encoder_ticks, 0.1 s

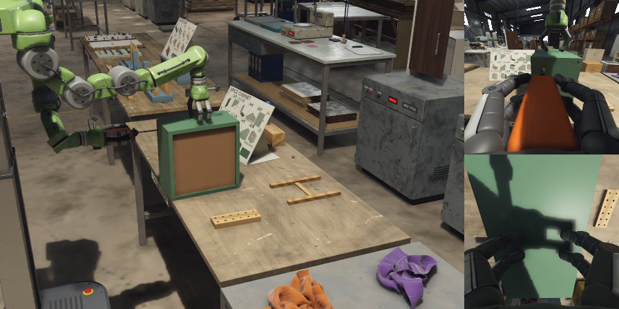R joints -13 42 41 22 131 132 -130, 652 -60 303, 1 0 -100, 9 -100 0, 56, tips 18 -36 135, 18 36 136, -18 36 136, -18 -36 136. L joints -82 -49 69 62 58 107 -26, 362 -33 270, 99 11 -3, 11 -99 0, 34, tips 18 26 146, 18 -24 146, -18 -25 146, -18 26 146. Torso joints 829. Base. Camera 116 -1991 988, 30 87 -39, 94 -33 0
1895,2528,2514,2302,3543,3553,567,56,18,-36,135,18,36,136,-18,36,136,-18,-36,136,1112,1489,2830,2752,2704,3263,1756,34,18,26,146,18,-24,146,-18,-25,146,-18,26,146,829,0,0,2048

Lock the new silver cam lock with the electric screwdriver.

1895,2518,2498,2312,3556,3536,580,56,19,-36,136,18,36,137,-18,41,138,-18,-43,139,1126,1485,2831,2759,2722,3235,1764,19,18,-5,132,20,19,122,-16,18,123,-16,-18,122,828,0,0,2048
